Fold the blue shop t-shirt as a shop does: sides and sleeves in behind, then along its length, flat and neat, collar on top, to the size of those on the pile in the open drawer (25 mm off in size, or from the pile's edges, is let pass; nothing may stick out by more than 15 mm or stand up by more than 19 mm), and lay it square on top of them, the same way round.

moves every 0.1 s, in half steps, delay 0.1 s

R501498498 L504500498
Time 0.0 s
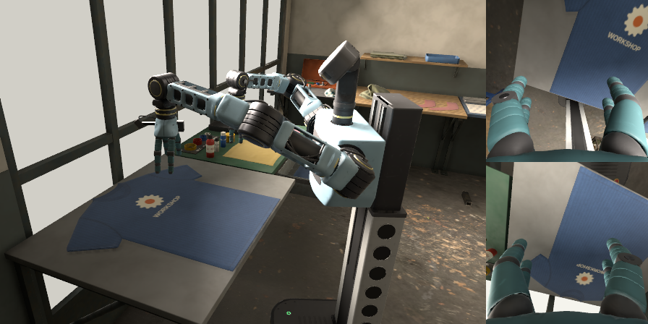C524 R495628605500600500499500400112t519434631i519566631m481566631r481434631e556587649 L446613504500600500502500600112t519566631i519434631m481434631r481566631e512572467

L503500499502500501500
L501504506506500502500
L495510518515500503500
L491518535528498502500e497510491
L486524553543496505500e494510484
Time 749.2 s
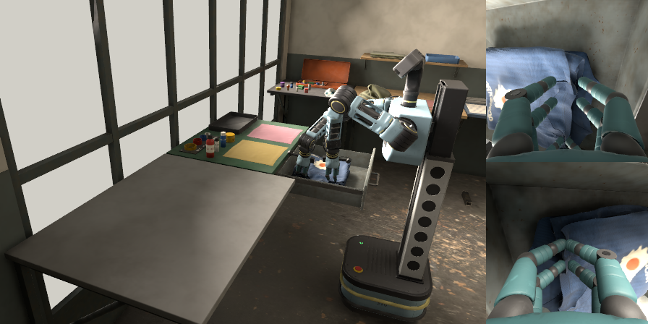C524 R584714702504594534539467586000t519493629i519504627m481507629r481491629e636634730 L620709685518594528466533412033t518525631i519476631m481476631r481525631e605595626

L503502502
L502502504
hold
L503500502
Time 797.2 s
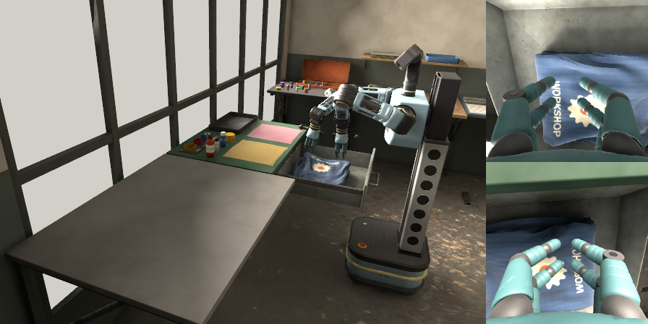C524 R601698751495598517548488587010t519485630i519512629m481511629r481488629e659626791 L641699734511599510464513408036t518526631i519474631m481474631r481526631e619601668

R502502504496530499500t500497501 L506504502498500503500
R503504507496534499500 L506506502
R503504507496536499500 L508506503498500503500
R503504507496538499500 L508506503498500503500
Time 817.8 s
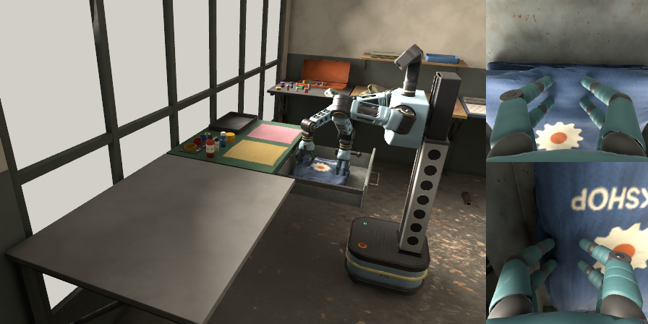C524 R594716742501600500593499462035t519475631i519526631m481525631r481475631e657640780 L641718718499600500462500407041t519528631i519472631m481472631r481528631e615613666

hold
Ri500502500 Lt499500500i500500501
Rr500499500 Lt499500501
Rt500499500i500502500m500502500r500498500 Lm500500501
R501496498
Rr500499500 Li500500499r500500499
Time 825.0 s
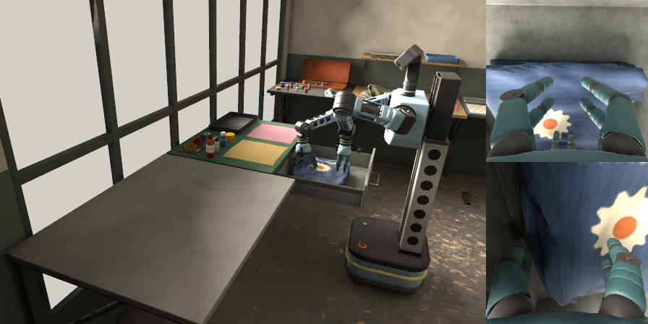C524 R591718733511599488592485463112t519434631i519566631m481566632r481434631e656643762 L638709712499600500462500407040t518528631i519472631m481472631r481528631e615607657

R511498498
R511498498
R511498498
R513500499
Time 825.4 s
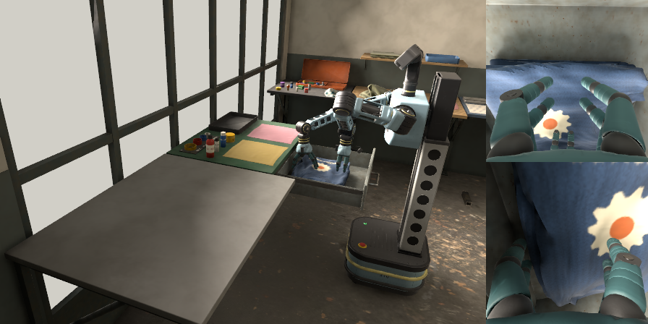C524 R592718732511599488592485463112t519434631i519566631m481566632r481434631e656643765 L638709712499600500462500407040t518528631i519472631m481472631r481528631e615607657

R511500498498498499500
R511498498
R511498498
R510498500500500500500
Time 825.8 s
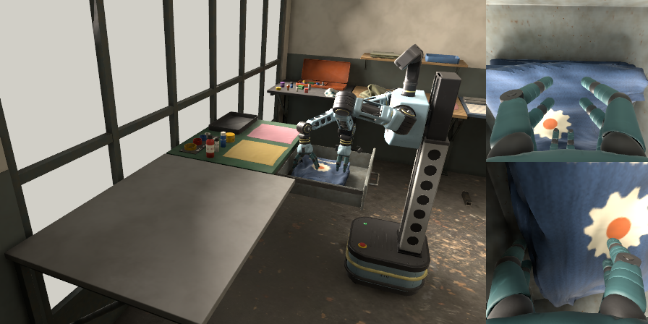C524 R594718732512599488592484464112t519434631i519566631m481566632r481434631e656643767 L638709712499600500462500407040t518528631i519472631m481472631r481528631e615607657

R508498498
R508498498
hold
hold
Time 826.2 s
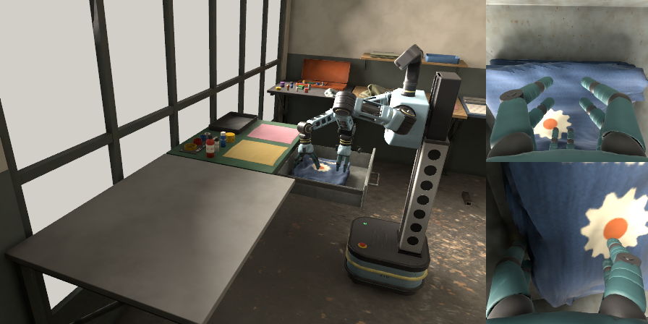C524 R595718732512599488592484464112t519434631i519566631m481566632r481434631e656643768 L638709712499600500462500407040t518528631i519472631m481472631r481528631e615607657

hold
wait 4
R503498502
hold
hold
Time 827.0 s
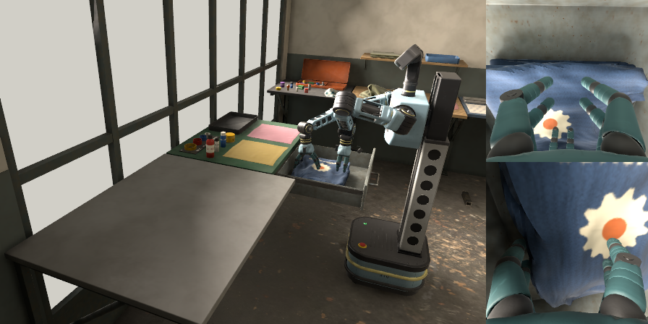C524 R595718732512599488592484464112t519434631i519566631m481566632r481434631e656643769 L638709712499600500462500407040t518528631i519472631m481472631r481528631e615607657

hold
R501500503
R497500505
R493500510
R492500512
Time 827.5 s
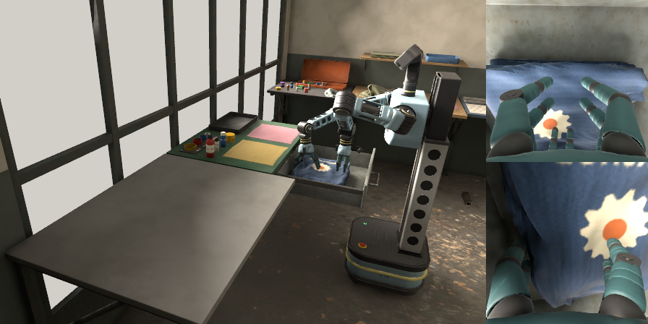C524 R594718732512599488592484464112t519434631i519566631m481566632r481434631e656643768 L638709712499600500462500407040t518528631i519472631m481472631r481528631e615607657

R493500514
R494500515
R499498516
R503498517
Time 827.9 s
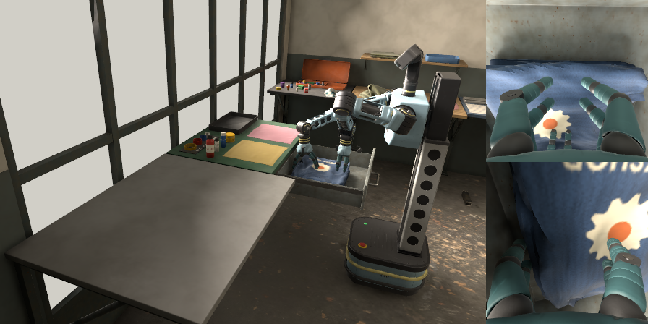C524 R593718734512598488592484464112t519434631i519566631m481566632r481434631e656643767 L638709712499600500462500407040t518528631i519472631m481472631r481528631e615607657

R507498519
R508498520
R510498524503500499500
R512498525504500498500
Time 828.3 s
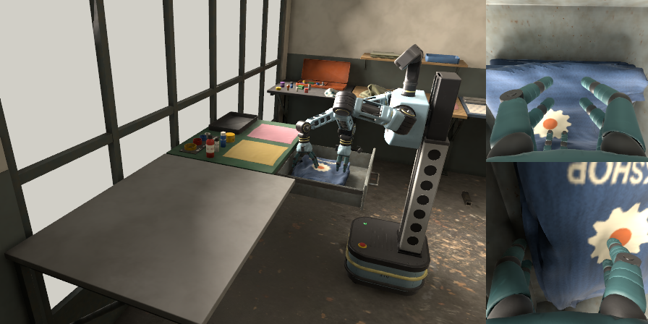C524 R593718737512599488592484464112t519434631i519566631m481566632r481434631e656643771 L638709712499600500462500407040t518528631i519472631m481472631r481528631e615607657

R514498526
R513498528504500498500
R514498529504500498500
R514498529506500499500
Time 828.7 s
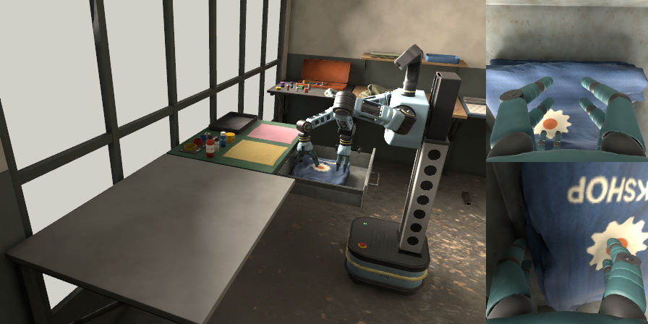C524 R595718741513599490592484464112t519434631i519566631m481566632r481434631e657643775 L638709712499600500462500407040t518528631i519472631m481472631r481528631e615607657

R513498528506500499500
R514498526506500499500
R512500525504500498500
R512500522504500498500
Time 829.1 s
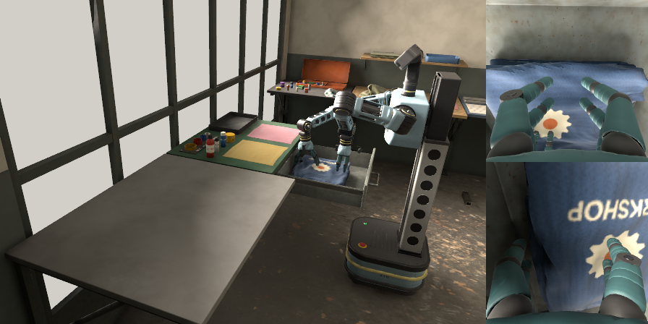C524 R597718746514599493592485463112t519434631i519566631m481566632r481434631e657642779 L638709712499600500462500407040t518528631i519472631m481472631r481528631e615607657

hold
hold
hold
hold
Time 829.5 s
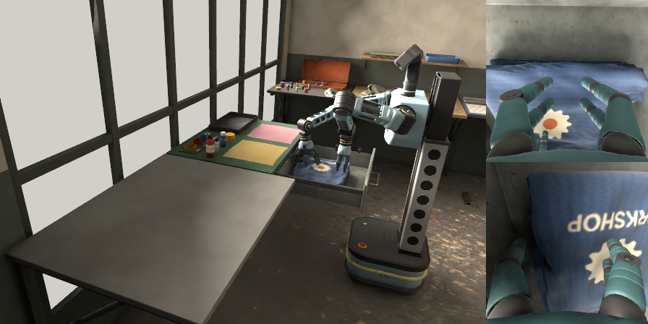C524 R598718748514599494592484463112t519434631i519566631m481566632r481434631e658642780 L638709712499600500462500407040t518528631i519472631m481472631r481528631e615607657

R502496501
R502494501
R502492501
R504490501
R504488501501500503500
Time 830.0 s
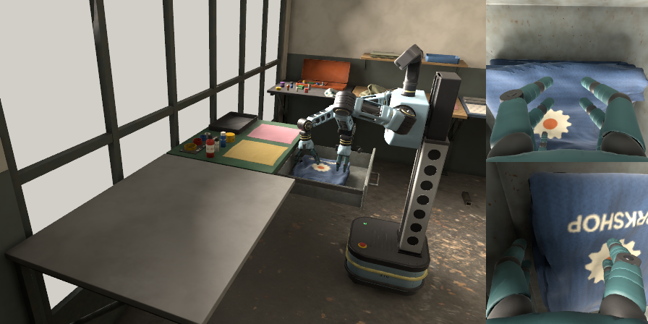C524 R597717748514599494592484463112t519434631i519566631m481566632r481434631e658642780 L638709712499600500462500407040t518528631i519472631m481472631r481528631e615607657

R504488501
R502486501
R502486501502500501500t500502500i500499500m500498500r500502500
R502486501501500503500t500505501i500492502m500492502r500508502
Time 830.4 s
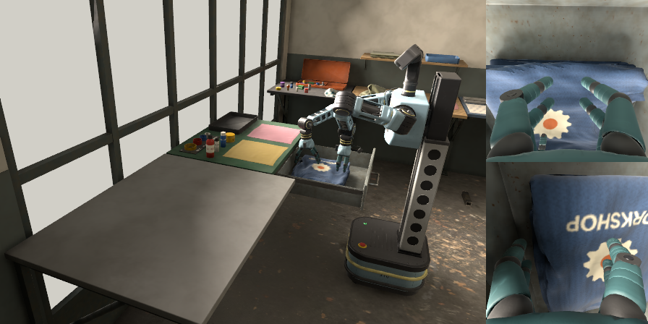C524 R598715748513599494592486463112t519434631i519566631m481566632r481434631e658641782 L638709712499600500462500407040t518528631i519472631m481472631r481528631e615607657

R503486502t500504500i500496500m500496500r500504500
R503486502501500503500t500503499i500497499m500497499r500503499
R504486501502500504500t500501500i500499500m500499500r500502500
R505484503t500508502i500488503m500489503r500512503
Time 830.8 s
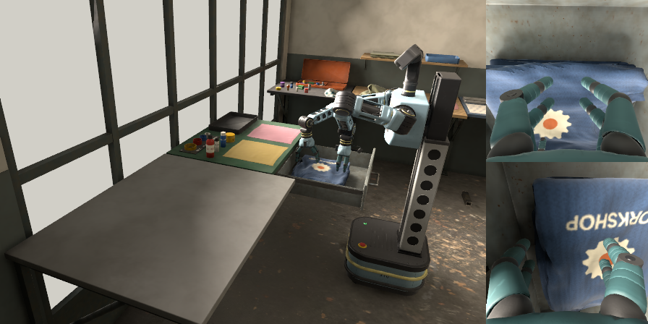C524 R598713749512599495592487463106t519439631i519561632m481561632r481440632e658640784 L638709712499600500462500407040t518528631i519472631m481472631r481528631e615607657

R505484503502500504500t500504500i500497500m500497500r500504500
R506484506
R506484506502500504500t500501499i500502498m500501498
R507484507502500504500t500503499i500499498r500501498
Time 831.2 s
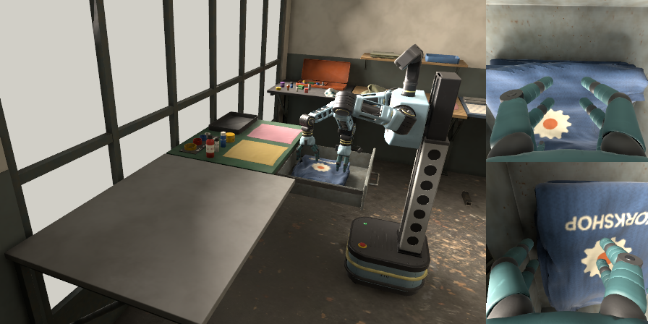C524 R598711749510599496592489463097t519444632i519557632m481557632r481444632e659638786 L638709712499600500462500407040t518528631i519472631m481472631r481528631e615607657

R509484508t500504499i500498499m500493499r500502499
R509486508502500504500t500504499i500496499m500497499r500504499
R508486510501500506500t500505500i500495500m500497499r500505500
R508486513t500505500i500495500m500496499r500505500
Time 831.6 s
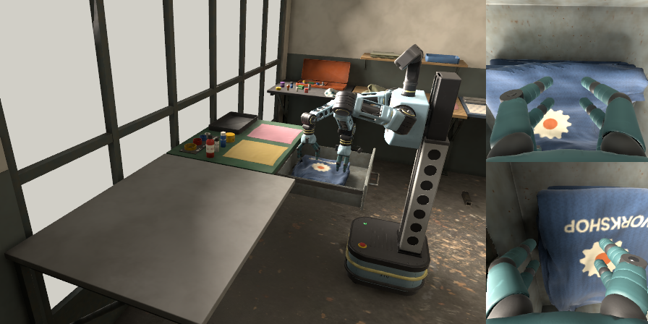C524 R599709751508600497592492463087t519449631i519553631m481552631r481448631e660637790 L638709712499600500462500407040t518528631i519472631m481472631r481528631e615607657

R508486513501500506500t500506500i500494500m500495500r500506500
R508486513t500505500i500495500m500494500r500505500
R509486511502500504500t500506500i500495500m500494500r500506500
R510488514502502504500i500495500m500494500r500506500
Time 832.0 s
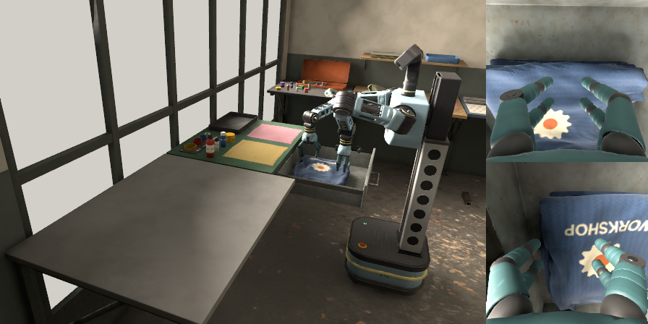C524 R600707753505600498593495462075t519456631i519547631m481546631r481454631e661635793 L638709712499600500462500407040t518528631i519472631m481472631r481528631e615607657

R511488512502500504500t500505500i500495500m500494500r500506500
R510488514502500504500i500495500m500494500r500505500
R508490513502500504500t500505500i500495500m500494500r500505500
R508490513502500504500i500495500m500495500r500505500
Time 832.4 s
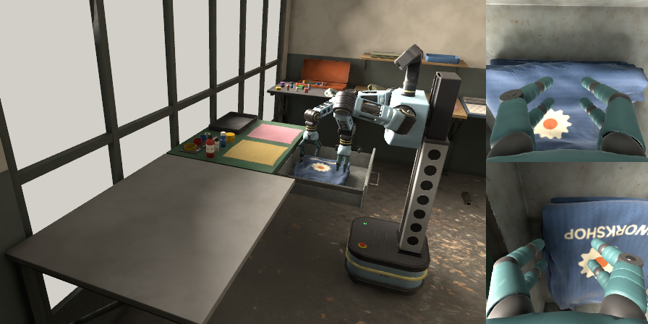C524 R601705755503600499593497462064t519461631i519541631m481539631r481461631e663634796 L638709712499600500462500407040t518528631i519472631m481472631r481528631e615607657

R508492510t500505500i500495500m500495500r500505500
R508492510501500503500t500504500i500495500m500495500r500505500
R508494510501500503500i500495500
R506494506t500504500i500493500m500494500r500506500
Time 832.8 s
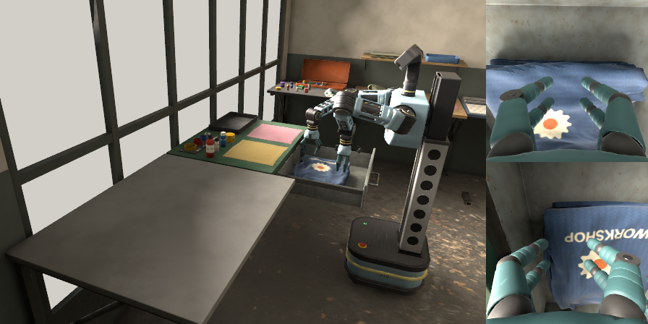C524 R602704757501600500593499462053t519466631i519536631m481534631r481466631e664633799 L638709712499600500462500407040t518528631i519472631m481472631r481528631e615607657

Rt500508499i500487498m500487498r500513498
Rt500500501i500499500m500501500r500499500
Rt500497500m500504500r500496500
Rm500506501r500494501
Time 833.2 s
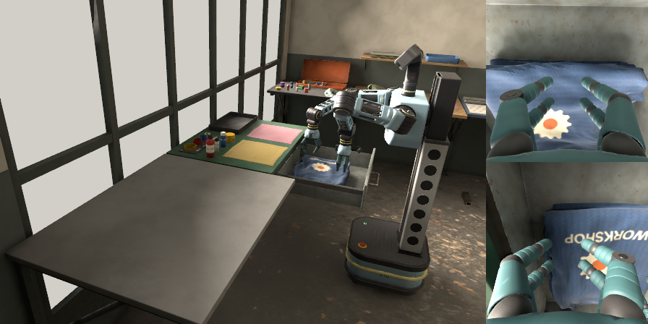C524 R602704757500600500593500462046t519469631i519530631m481530631r481470631e664633799 L638709712499600500462500407040t518528631i519472631m481472631r481528631e615607657

Rt500498500
Rt500501500i500499500m500500501r500501500 L502500501
R503500502t500505500i500492499m500492499r500508499 L504500508
R504502505t500504500i500497500m500497500r500503500 L506500516
R504504508t500506499i500492499m500491498r500508499 L509498523
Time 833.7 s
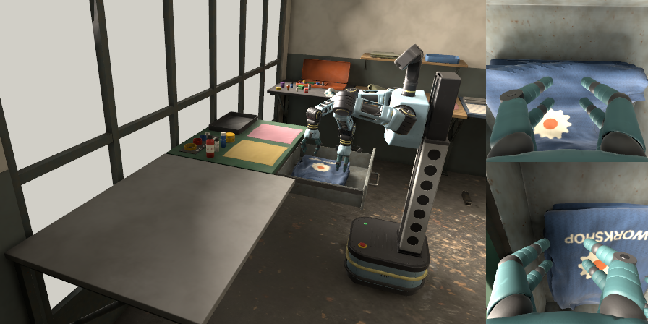C524 R603704757500600500593500462043t519470631i519529631m481529631r481471631e665633800 L639709713499600500462499407040t518528631i519472631m481472631r481528631e615607658

R504506508t500500501i500501500m500501500r500499500 L513498528
R505506511t500499500 L512498532
R505506511i500503501 L513500535501500498500
R505506511 L514500536
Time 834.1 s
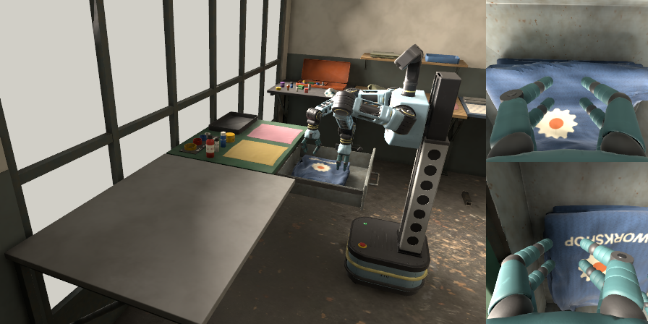C524 R603705759500600500593500462040t519471631i519528630m481528631r481472631e665633800 L640709717499600499462499407040t518528631i519472631m481472631r481528631e616608663

R505508511 L516500537e505506535
R505508511 L516498540
R505510511502500501500 L515498542
R505510511 L516498540
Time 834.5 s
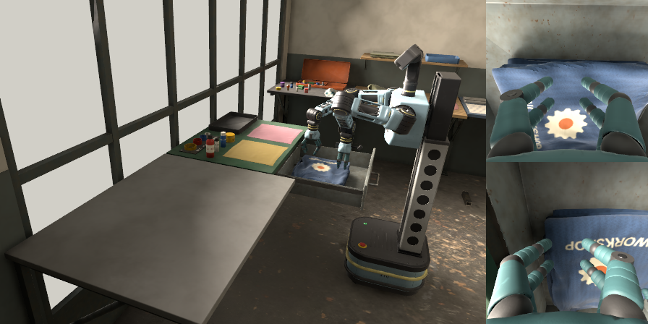C524 R604706760500600500593500462042t519471631i519529631m481529631r481471631e666634801 L642709723500600500462500407040t518528631i519472631m481472631r481528631e617609668

R505512511 L516500540
R506512509 L516500540
R504512508 L516498540
R504512505 L516498537
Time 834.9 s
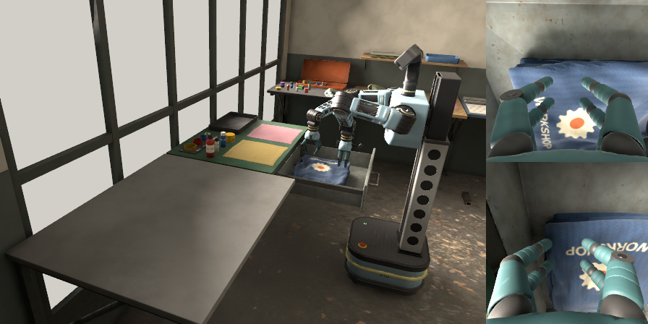C524 R604708762500600500593500462042t519471631i519529631m481529631r481471631e667635802 L645709730500600500462500407040t518528631i519472631m481472631r481528631e618611674

R502512504 L516498537
R502512504 L515500534
R502512501499500502500 L514500533
R502512501 L515502532e511508529
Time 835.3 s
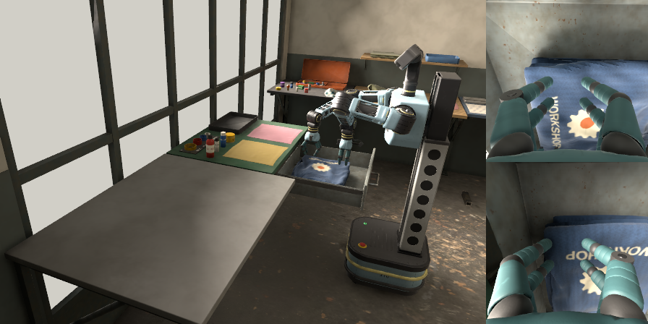C524 R604710763500600500593500462042t519471631i519529631m481529631r481471631e667636802 L647709736500600500462500407040t518528631i519472631m481472631r481528631e619613679

R502512501 L515504532e513508531
R502512501 L514510529
R502512501 L512514525
R500512500 L508516517
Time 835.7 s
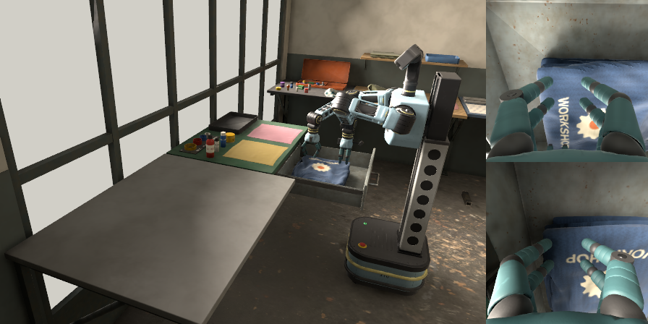C524 R604712763500600500593500462042t519471631i519529631m481529631r481471631e667637802 L649710741500600500462500407040t518528631i519472631m481472631r481528631e622614683

R500512500 L505516511
R501512498 L504518505
R501510498 L503518502
R501510498 L503518499
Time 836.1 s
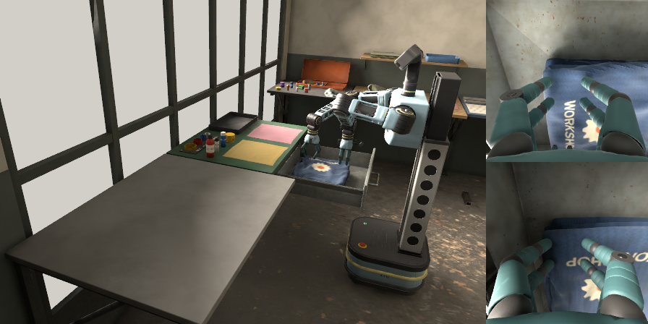C524 R604715763499600500593500462042t519471631i519529631m481529631r481471631e667638802 L650713743500600500462500407040t518528631i519472631m481472631r481528631e622617685

R503508499 L501518498
R503508499 L501520498
R503508499 L501518498
L501514498
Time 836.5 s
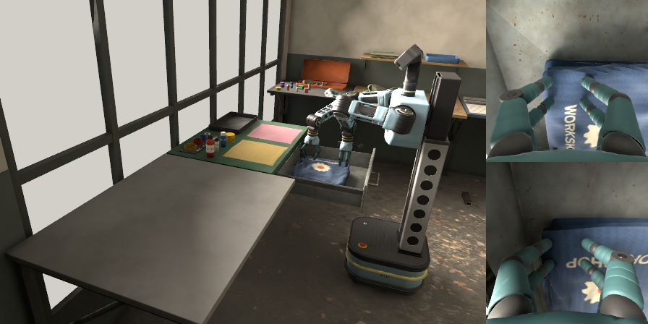C524 R604716764499600500593500462042t519471631i519529631m481529631r481471631e667638802 L650716743500600500462500407040t518528631i519472631m481472631r481528631e622619686

R501506498 L501508498
L501506498
R500504500 Lm500500501
Rt500500501 L501504498
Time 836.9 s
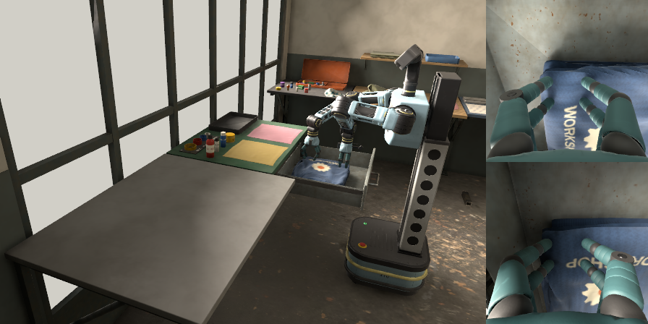C524 R604717764499600500593500462042t519471631i519529631m481529631r481471631e667639802 L650718743500600500462500407040t518528631i519472631m481472631r481528631e622619686

Rr500500501
R501502498m500500501 Lt501500499
Ri500501500r500499501 Lr500500499
Rt500499500 Li500500501
Rr500499500
hold
Li500499500
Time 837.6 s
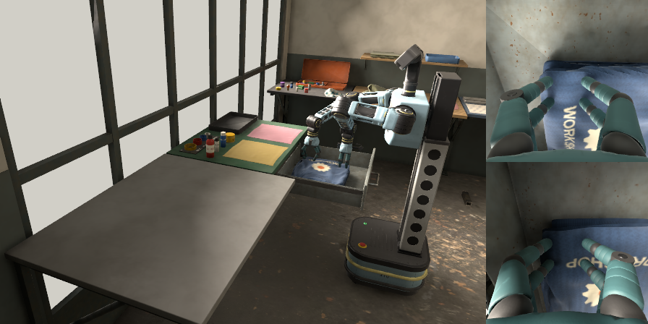C524 R604717764500600500593500462043t519471631i519529631m481529631r481471631e667639801 L650718743500600500462500407040t519528631i519472631m481472631r481528631e622619686

Lt500500501
Lr500501501
Rm500501500
Rt500500499i500500499m500501499 Lt499500500m500500499
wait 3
R501496498 L501498498
R501490498 L501494498
R501484498t500500501i500500501m500500501 L500488500m500500501
R501480498 L500484500
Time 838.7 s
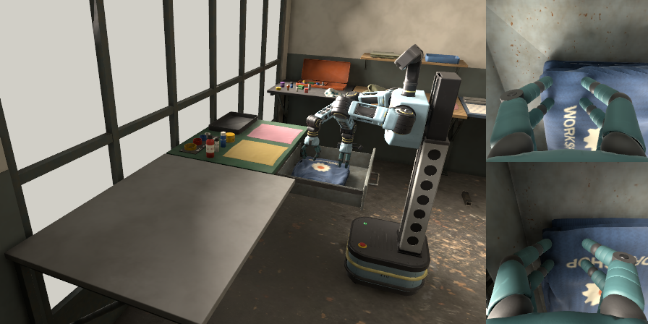C524 R604716764499600500593500462043t519470631i519530630m481530631r481471631e667638802 L650717743500600500462500407040t518528631i519472631m481472631r481528631e622619686

R501478498501500498500 L501482498t501501500
R501476498 L501480498t501500500
R501474498 L501478498
R499472497t500498500i500502500m500502500r500498500 L501476498
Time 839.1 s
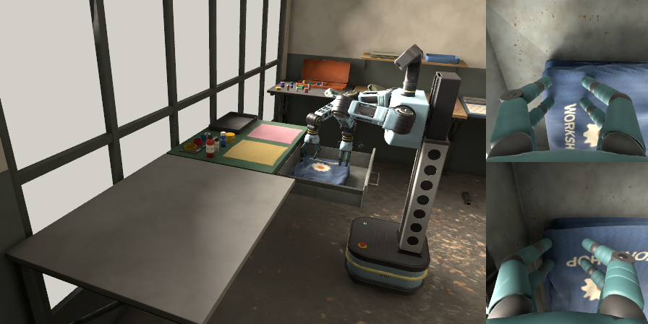C524 R604713763500600500593500462043t519471631i519530631m481530631r481471631e667637802 L650714743500600500462500407041t519528631i519472631m481472631r481528631e622617685

R501472496 L499476497i500501500
R503472492t500495500i500505500m500505500r500495500 L499476497e499484494
R504474491 L499478494e501480496
R506474487t500495500i500505500m500505500r500495500 L499478494e501482496
